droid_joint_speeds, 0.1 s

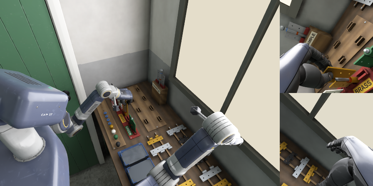R joints -10 68 15 87 -15 -115 -11, 582 -198 1170, 0 0 -100, 100 0 0, 96, tips 15 -12 123, 21 106 124, 4 106 125, -13 107 122, -28 104 102. L joints 64 36 -53 117 24 -91 -12, 475 338 1013, 12 32 -94, -98 21 -6, 0, tips 16 -39 124, 24 -54 125, 7 -52 126, -10 -43 55, -22 -42 51. Torso joints 620. Base. Camera 134 -327 1749, 42 63 -66, 83 -55 0

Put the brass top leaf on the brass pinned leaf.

[0.00, 0.00, 0.00, 0.00, 0.00, 0.00, 0.00, 0.00, 0.000, 0.000, 0.000, 0.000, 0.000, 0.000, 0.000, 0.000, 0.000, 0.000, 0.000, 0.000, 0.000, 0.000, 0.000, 0.07, -0.16, -0.08, -0.02, -0.10, 0.13, -0.08, 1.00, 0.000, 0.000, 0.000, 0.000, 0.000, 0.000, 0.000, 0.000, 0.000, 0.000, 0.000, 0.000, 0.000, 0.000, 0.000, 0.000, 0.000, 0.000, 0.00]
